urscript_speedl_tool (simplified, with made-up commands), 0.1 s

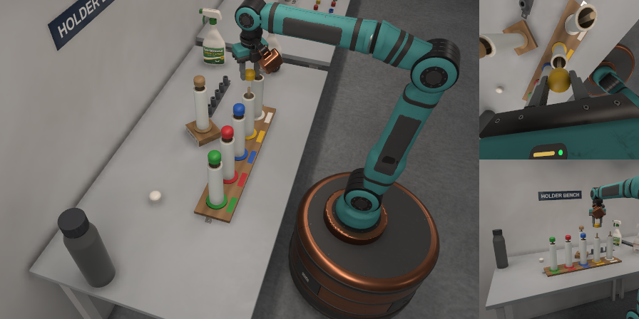R 41 847 1156, 0 100 0, 91 0 42, 40. Base. Camera 1145, 1 74 67, 100 -1 0

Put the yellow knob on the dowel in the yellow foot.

speedl(in_tool([0.001, -0.003, 0.082, 0.00, 0.00, 0.00]), a=5)
rq_move(185)
set_base([0.000, 0.000, 0.00])
